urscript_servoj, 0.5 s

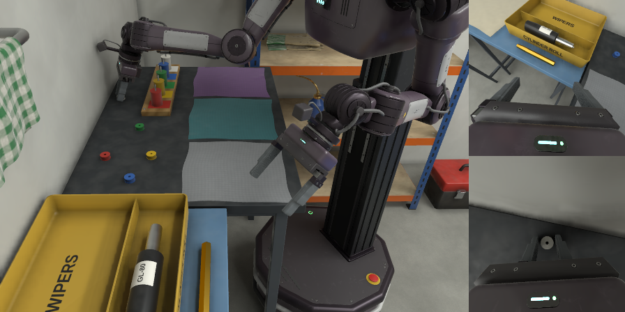R joints 35 -2 43 70 48 -71 -81, 564 -490 817, 35 -6 -93, -15 -99 1, 34. L joints -24 -8 18 136 -34 -63 17, 442 261 934, 71 0 -71, 0 -100 0, 110. Torso joints 756. Base. Camera 773 734 1422, -38 -72 -58, -89 46 1
servoj([0.6129, -0.0327, 0.7546, 1.2302, 0.8334, -1.2479, -1.4111]) # right
rq_move(176) # right
servoj([-0.4215, -0.1364, 0.3199, 2.3791, -0.5957, -1.1077, 0.3029]) # left
rq_move(0) # left
set_torso([0.756])
set_base([0.000, 0.000, 0.0000])

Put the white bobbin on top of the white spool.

servoj([0.6148, -0.0299, 0.7531, 1.2239, 0.8345, -1.2490, -1.4089]) # right
rq_move(193) # right
set_base([0.000, 0.000, 0.0001])
